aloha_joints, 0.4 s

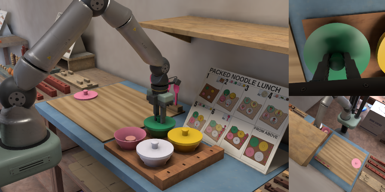R joints 20 38 9 104 -9 39 -6, 545 -112 86, 1 1 -100, 1 -100 -1, 27. Torso joints 499. Base. Camera -238 -1023 650, 57 74 -36, 79 -62 -2
[0.347, 0.664, 0.165, 1.811, -0.153, 0.673, -0.103, 0.24, 0.499, 0.000, 0.000, 0.000]

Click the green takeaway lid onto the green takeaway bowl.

[0.348, 0.663, 0.166, 1.817, -0.153, 0.663, -0.103, 0.36, 0.499, 0.000, 0.000, 0.000]
